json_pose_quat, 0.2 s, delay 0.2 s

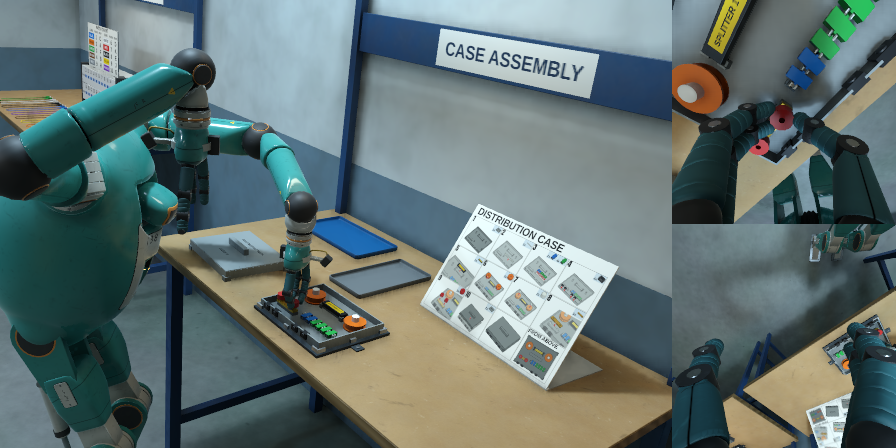R 298 -400 382, 1 0 -100, 0 100 0, 126, tips 0 -75 146, 12 74 147, -12 74 147. L 485 -53 50, 0 0 -100, -34 -94 0, 17, tips 0 18 146, 12 -17 147, -12 -17 147. Base. Camera 488 -1497 780, 5 94 -34, 100 -2 9
{"right": {"position": [0.298, -0.400, 0.382], "rotation": [0.003, -0.001, 1.000, 0.001], "gripper": 0.126, "thumb": [0.000, -0.075, 0.146], "index": [0.012, 0.074, 0.147], "middle": [-0.012, 0.074, 0.147]}, "left": {"position": [0.485, -0.053, 0.050], "rotation": [0.000, 0.985, -0.171, 0.000], "gripper": 0.017, "thumb": [0.000, 0.018, 0.146], "index": [0.012, -0.017, 0.147], "middle": [-0.012, -0.017, 0.147]}, "base": [0.000, 0.000, 0.000]}

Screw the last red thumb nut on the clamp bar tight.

{"right": {"position": [0.298, -0.400, 0.381]}, "left": {"position": [0.485, -0.052, 0.049], "rotation": [0.000, 0.825, -0.566, -0.001], "gripper": 0.002, "thumb": [0.000, 0.010, 0.143], "index": [0.012, -0.011, 0.145], "middle": [-0.012, -0.010, 0.145]}}
